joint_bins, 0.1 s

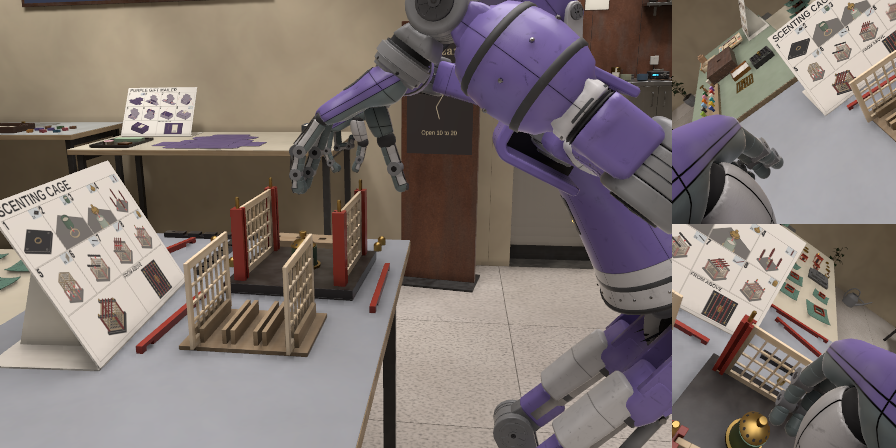R joints 134 45 -86 131 68 -95 91, 463 -105 251, 0 0 -100, 99 -13 0, 25, tips 15 27 124, 24 67 125, 6 67 126, -10 41 65. L joints -32 77 101 119 93 -90 15, 368 440 326, 0 0 -100, -100 0 0, 96, tips 15 12 123, 21 -106 124, 4 -106 125, -13 -107 122. Torso joints 361. Base. Camera 246 1229 481, 17 -95 -25, -99 -17 -2

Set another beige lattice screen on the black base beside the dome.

130 113 129 119 129 126 132 66 128 128 128 128 128 128 128 128 128 128 128 128 128 128 128 128 128 128 128 255 128 128 128 128 128 128 128 128 128 128 128 128 128 128 128 128
